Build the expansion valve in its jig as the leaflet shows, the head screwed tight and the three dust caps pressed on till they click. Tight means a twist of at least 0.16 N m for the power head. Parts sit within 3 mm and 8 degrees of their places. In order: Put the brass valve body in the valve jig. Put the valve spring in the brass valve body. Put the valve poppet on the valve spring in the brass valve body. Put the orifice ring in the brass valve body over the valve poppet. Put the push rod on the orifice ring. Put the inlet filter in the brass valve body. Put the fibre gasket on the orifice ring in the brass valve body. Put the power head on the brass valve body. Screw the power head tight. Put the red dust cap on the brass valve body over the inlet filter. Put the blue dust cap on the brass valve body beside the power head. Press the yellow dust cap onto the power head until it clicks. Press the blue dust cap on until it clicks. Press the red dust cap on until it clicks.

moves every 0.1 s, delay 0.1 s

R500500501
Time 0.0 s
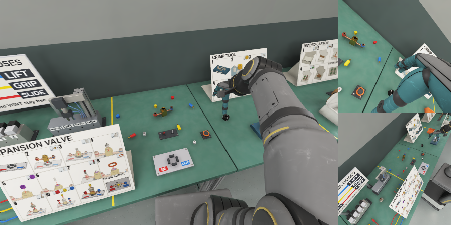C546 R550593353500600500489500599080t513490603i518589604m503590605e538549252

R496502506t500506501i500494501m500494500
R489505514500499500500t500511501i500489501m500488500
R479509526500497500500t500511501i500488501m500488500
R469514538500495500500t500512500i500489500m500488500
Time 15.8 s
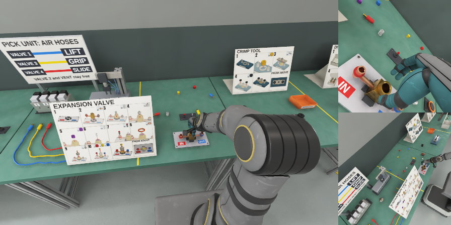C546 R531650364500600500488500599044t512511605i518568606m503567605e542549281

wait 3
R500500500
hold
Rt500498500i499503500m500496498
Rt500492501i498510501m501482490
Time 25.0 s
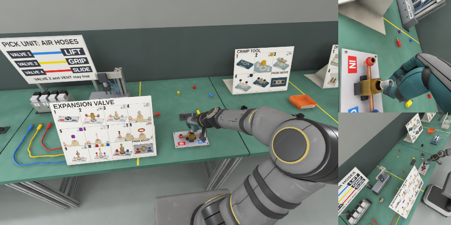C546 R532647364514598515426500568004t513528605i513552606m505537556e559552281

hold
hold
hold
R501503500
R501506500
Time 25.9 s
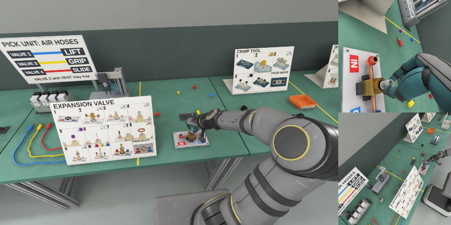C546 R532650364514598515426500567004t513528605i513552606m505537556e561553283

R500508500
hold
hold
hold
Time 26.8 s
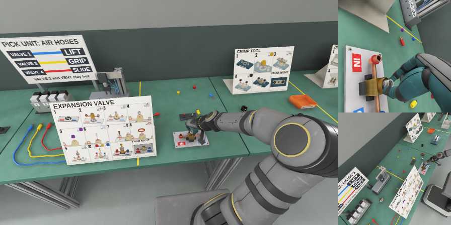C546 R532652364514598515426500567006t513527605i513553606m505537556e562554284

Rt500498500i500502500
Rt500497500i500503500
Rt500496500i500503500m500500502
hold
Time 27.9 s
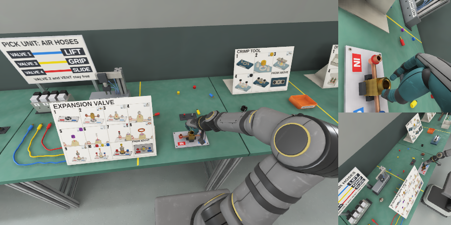C546 R532652364514598515426500567013t513522605i513557606m505537560e561554284

R511490506499504501500
R519494511498509502500m500500501
R529498517497514504500
R536501521496519505500
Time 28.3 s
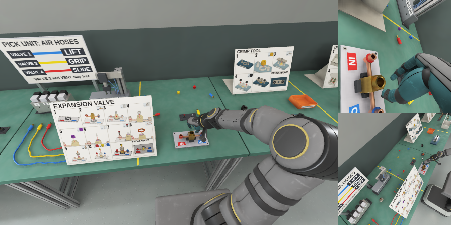C546 R534649365514598514429500570014t512521605i512558606m505537562e560553283

R541504524496522505500
R542506524496523505500
R542507524496524506500
R542508524497524506500
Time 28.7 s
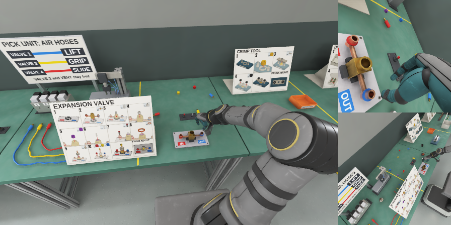C546 R547650372510599506448500585014t512521605i512558606m505537562e561555288

R542510524497524506500
R542513523498523506500
R540516522498523506500
R534518519499520505500
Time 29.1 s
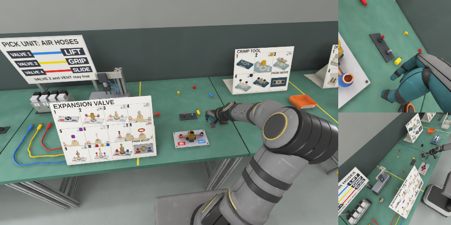C546 R560653379504600501470500596014t512521605i512558606m505537562e563559294

R526519514499515504500
R516516509
R509511505
hold
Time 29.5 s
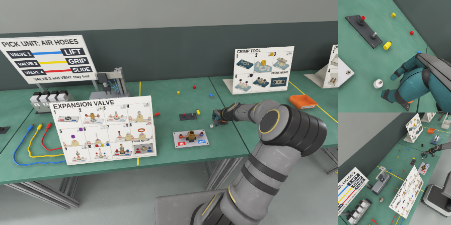C546 R567659384500600499486501599014t512521605i512558606m505537562e566563299

hold
hold
hold
R494505502
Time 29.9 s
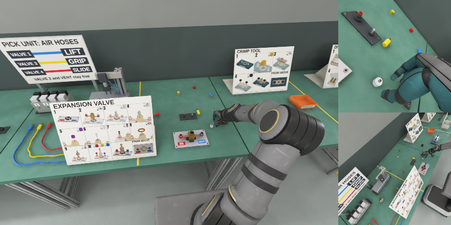C546 R568660384500600500486500599014t512521605i512558606m505537562e566563299

R488510503501500499500
R488517503
R492519502
R496515501
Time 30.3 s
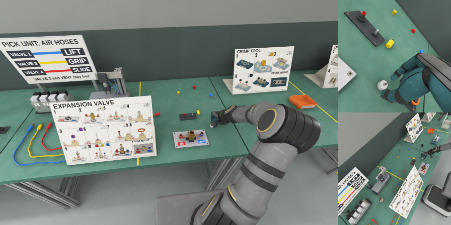C546 R565664385500600500486500599014t512521605i512558606m505537562e566565301

hold
hold
Rt500504500i500495500
R500500501t500506500i500493500
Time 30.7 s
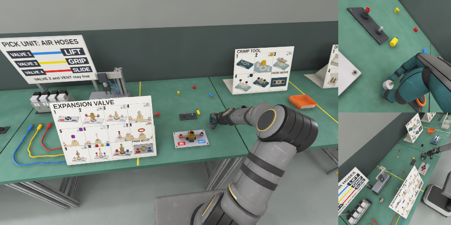C546 R564666385501600500486500599013t512521605i512557606m505537562e567566302

Rt500506500i501492500
Rt500506500i501492500
Rt500502499i500496499
Rt501506498i501493497m500500499
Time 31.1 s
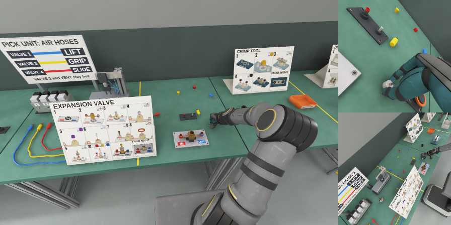C546 R564666385501600500486500599006t512526605i513552607m505537562e567566302

Rt501507498m500500497
Rt501509498i501493498
Rt501508498m500500497
Rm500500497
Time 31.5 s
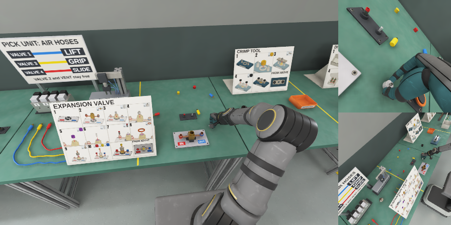C546 R564666385501600500486500599005t513526605i513551606m505537560e567566302

hold
hold
R500494500
R500486500
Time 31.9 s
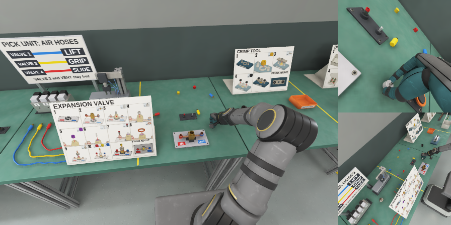C546 R564666385501600500486500599005t513526605i513551606m505537557e567566302

R497476498500498500500
R492469495500495500500
R480463487500491500500i501492498m500500499
R466460478500487501500
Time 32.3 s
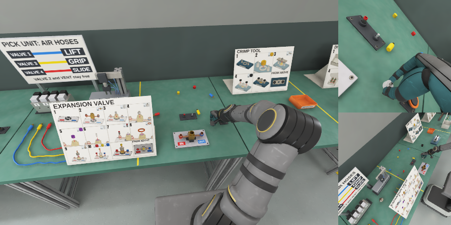C546 R562658384501600501482499598005t513526605i513551606m505537557e564561298

R453465469499484501500
R444473464499483500500
R439483461499482500500
R439492461499483500500
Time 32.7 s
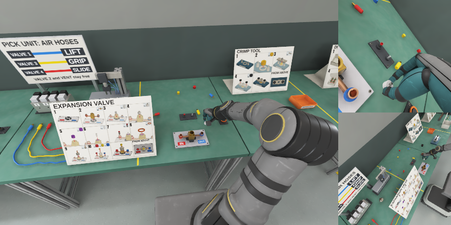C546 R547648374500600501466499594005t513526605i513551606m506537556e558554288

R448500466499486500500
R460505473500490500500
R476505484
R488503491500497501500
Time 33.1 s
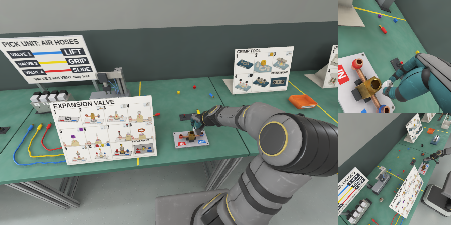C546 R533648365501600501455500589005t513526605i513551606m506537556e554551283

R495501497
hold
hold
hold
R501503500
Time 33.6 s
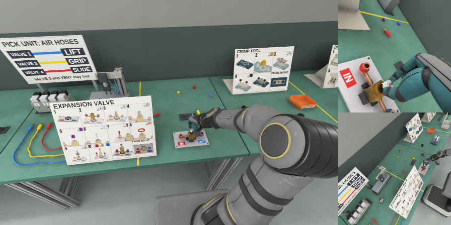C546 R532649364500600501454499589005t513526605i513551606m506537556e554551283

R501506500
R501509500
R501509501
R501508501
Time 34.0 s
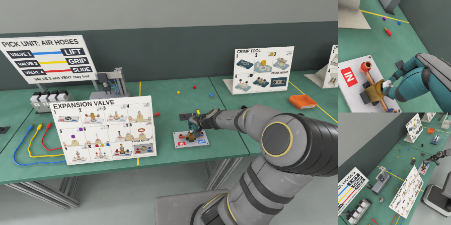C546 R532651364500600501454499589005t513526605i513551606m506537556e556552284

hold
R500503500
hold
R500501500
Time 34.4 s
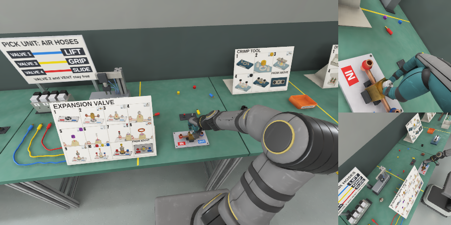C546 R532652364500600501454499589005t513526605i513551606m506537556e557553285

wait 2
Rt500505499i501494498
Rt500502500i500498500
Rt500499500i500501500
Rt500499500i500502500
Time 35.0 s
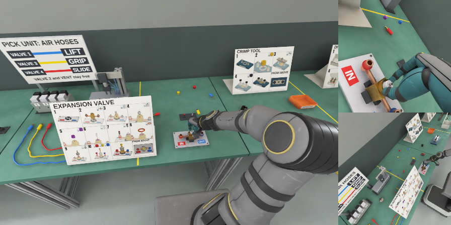C546 R532652364500600501454499589007t512525605i513551606m506537556e557553285

Rt500499500i500502500
Rt500498500i499503500
Rt500495500i499508500m500500501
Rt501495499i500508499m500499503
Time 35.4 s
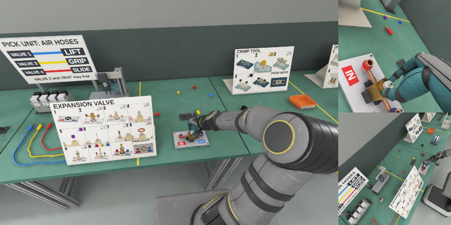C546 R532652364500600501454499589011t512522605i512555606m506537556e557553285

Rt500497499m500500504
Rt500501500i500501500m500500504
Ri500499500m500500502
Ri500498500m500500502
hold
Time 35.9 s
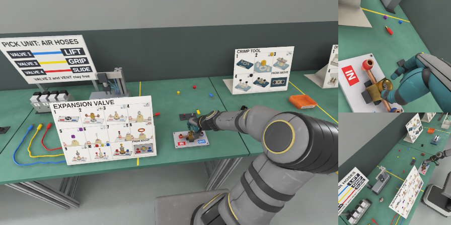C546 R532652364500600501454499589014t513521605i513558605m506536562e557553285

hold
R500495501
R499490502t500499500
R492487509499499501500
R482487517498498503500
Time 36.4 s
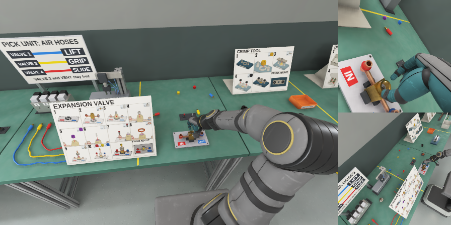C546 R531650364500600501453499589014t513521605i513558605m506536562e555552284

R468490531496497507500
R456494542494496510500
R448497549493495511500
R444501552493494511500
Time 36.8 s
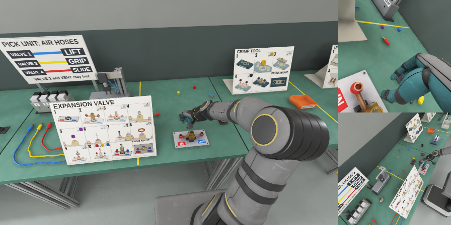C546 R520647375491599495450500587014t513520605i513558605m506536562e554555294

R443503553493494511500
R443505554493494512500
R443506555492495512500
R443508554492495512500
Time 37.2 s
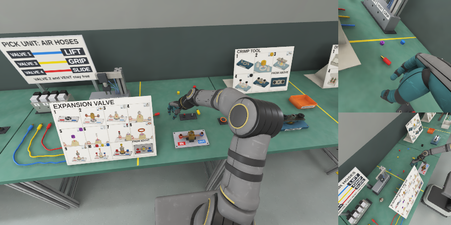C546 R502648391480597486444501583014t513520605i513558605m506536562e550567311

R443511554492495512500
R445514551493495511500
R455517541495496509500
R468519529
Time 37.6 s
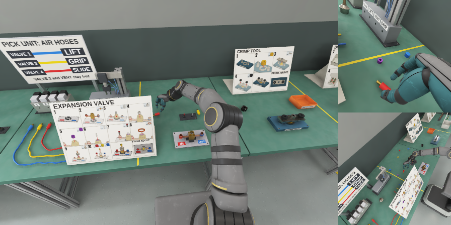C546 R485652406471592476440502580014t513520605i513558605m506536562e539588326

R482514517499499504500
R492509508500500502500
hold
R499501501
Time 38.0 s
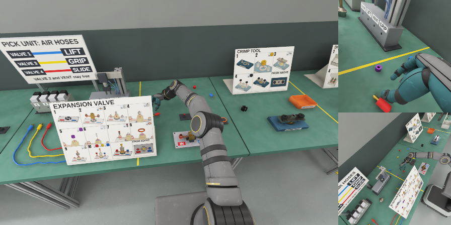C546 R480656410468591474439501579014t513520605i513558605m506536562e534598329

R500499501
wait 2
B500501500
B505508500
B512520500
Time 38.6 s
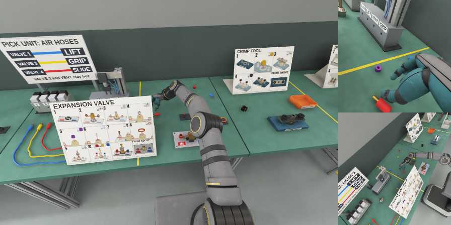C546 R480656410468591475439500579014t513520605i513558605m506536562e534598329

B518530500
B518531500
B513522500
hold
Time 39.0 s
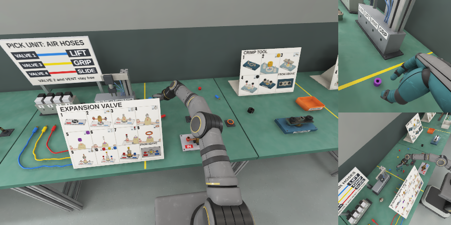C546 R480656410468591475439501579014t513520605i513558605m506536562e534598329

hold
hold
hold
hold
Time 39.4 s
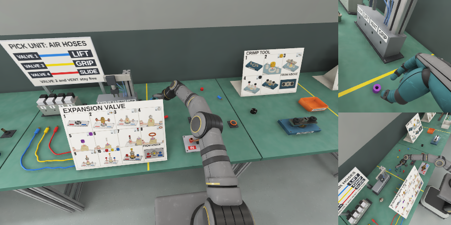C546 R480656410468591475439500579014t513520605i513558605m506536562e534598329

hold
hold
R501501500
R500507500e500507500
R500514500e500515500
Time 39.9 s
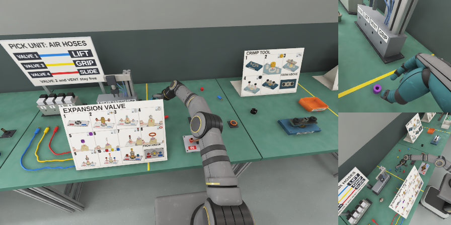C546 R480656410468591475439500579014t513520605i513558605m506536562e534598329

R500518500e500519500
R501516500e500517500
Re500510499
hold
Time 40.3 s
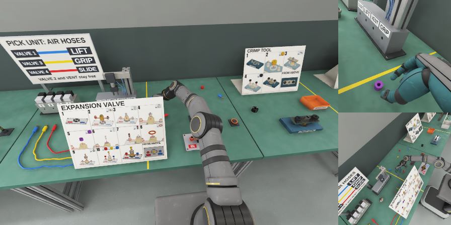C546 R480656410468591475439500579014t513520605i513558605m506536562e534599329

hold
hold
hold
R491502496
R484505492
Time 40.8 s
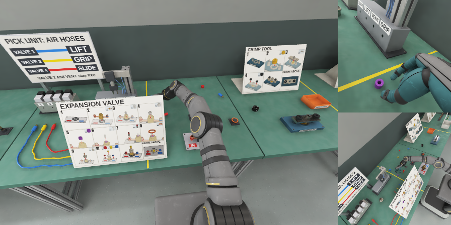C546 R480656410468591475439500579014t513520605i513558605m506536562e534598329

R483511492
R489515495
R496513498
R499508499
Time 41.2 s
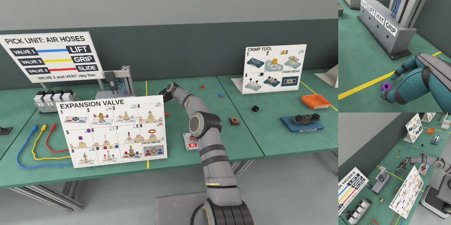C546 R475659408468591475439501579014t513520605i513558605m506536562e533598329

hold
Rt500504500i500497500
Rt500506500i500495500
Rt500506500i500495500
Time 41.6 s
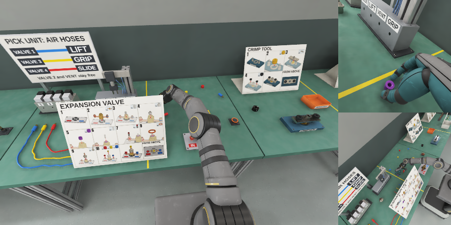C546 R475660408468591475439500579013t513521605i513558605m506536562e533599329

Rt500506500i500495500
Rt500506500i500495500
Rt500502499i500498499
Rt500505498i501495498m500500499
